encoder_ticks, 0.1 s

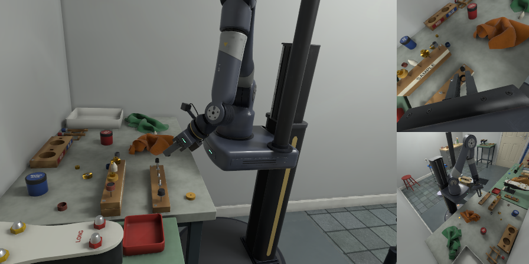R joints -57 38 126 -74 48 -22, 338 129 896, 59 -40 -70, -56 -83 0, 15. Torso joints 525. Base. Camera 430 864 1242, -23 -91 -35, -97 22 8
1400,2481,3485,1201,2591,1803,15,525,0,0,2048

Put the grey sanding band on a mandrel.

1415,2487,3483,1185,2587,1806,0,525,0,0,2048
